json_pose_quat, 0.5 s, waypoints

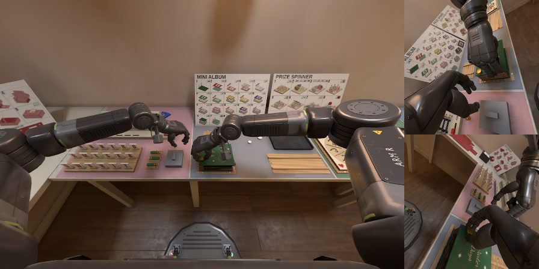R 404 2 78, 0 -1 -100, 9 100 -1, 10, tips 14 34 124, 24 59 126, 6 59 125, -10 41 58, -21 40 53. L 463 103 115, 0 0 -100, -50 87 0, 28, tips 15 -25 125, 24 -68 125, 6 -68 126, -10 -40 66, -21 -39 59. Base. Head 0 47. Camera 84 0 602, 66 0 -75, 0 -100 0
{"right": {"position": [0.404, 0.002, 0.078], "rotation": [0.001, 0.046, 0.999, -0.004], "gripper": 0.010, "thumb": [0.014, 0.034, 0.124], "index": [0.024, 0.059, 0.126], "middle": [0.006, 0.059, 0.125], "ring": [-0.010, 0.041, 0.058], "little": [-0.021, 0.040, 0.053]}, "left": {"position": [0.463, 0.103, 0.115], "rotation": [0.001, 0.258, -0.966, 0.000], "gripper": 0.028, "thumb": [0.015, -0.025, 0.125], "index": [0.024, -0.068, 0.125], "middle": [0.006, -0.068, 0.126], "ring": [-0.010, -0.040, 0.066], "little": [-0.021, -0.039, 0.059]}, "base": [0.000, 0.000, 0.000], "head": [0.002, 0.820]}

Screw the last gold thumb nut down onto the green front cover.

{"right": {"position": [0.404, 0.003, 0.077], "rotation": [0.000, 0.331, 0.944, -0.002], "gripper": 0.000, "thumb": [0.017, 0.050, 0.119], "index": [0.022, 0.051, 0.123], "middle": [0.006, 0.052, 0.122], "ring": [-0.010, 0.041, 0.057], "little": [-0.021, 0.041, 0.052]}, "left": {"position": [0.463, 0.104, 0.115], "ring": [-0.010, -0.041, 0.066]}}
